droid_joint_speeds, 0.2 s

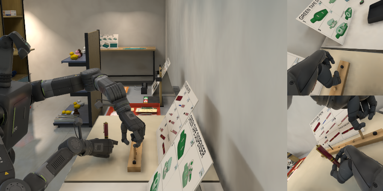R joints 51 42 -60 125 -160 35 -62, 471 26 50, 5 95 -29, 100 -6 -3, 2, tips 17 34 106, 19 58 107, 7 45 63, -10 43 56, -22 41 51. L joints 112 6 -97 74 86 -54 28, 584 -117 85, 0 0 -100, -71 70 0, 15, tips 17 -26 107, 17 -68 108, 6 -44 74, -10 -40 66, -22 -39 59. Torso joints 175. Base. Camera 672 -1421 582, -3 98 -22, 100 3 -1

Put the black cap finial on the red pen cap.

[0.00, 0.00, 0.00, 0.00, 0.00, 0.00, 0.00, 1.00, 0.000, 0.000, 0.000, 0.000, 0.000, 0.000, 0.000, 0.000, 0.000, 0.000, 0.000, 0.000, 0.000, 0.000, 0.000, -0.20, -0.23, -0.09, -0.31, -0.17, 0.08, 0.11, 0.85, 0.000, 0.000, 0.000, 0.000, 0.000, 0.000, 0.000, 0.000, 0.000, 0.000, 0.000, 0.000, 0.000, 0.000, 0.000, 0.000, 0.000, 0.000, 0.00]
